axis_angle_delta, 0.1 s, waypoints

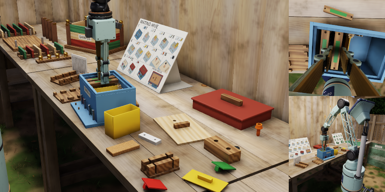R 467 -316 134, 0 0 -100, -67 -74 -1, 26. Base. Camera -807 -1092 634, 84 39 -37, 42 -91 0

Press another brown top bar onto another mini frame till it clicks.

position: 0.1 0.0 0.8; rotation: -0.79 0.57 0.22 0.1
base: 0.0 0.0 0.0
